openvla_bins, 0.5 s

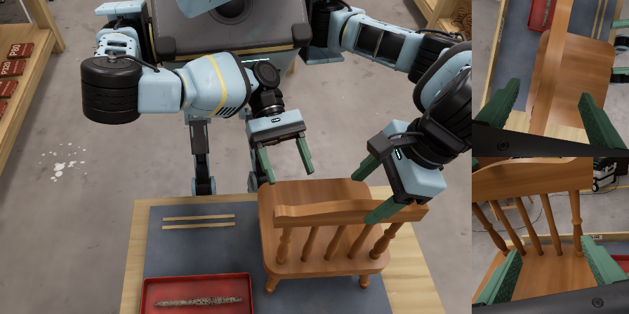R 108 32 723, 28 92 -26, -95 24 -17, 70. L 210 62 586, -34 58 74, -5 -80 60, 70. Base. Camera 921, -1 -61 -79

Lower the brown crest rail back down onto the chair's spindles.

128 128 128 128 128 128 163 112 78 135 128 128 128 162 128 128 128
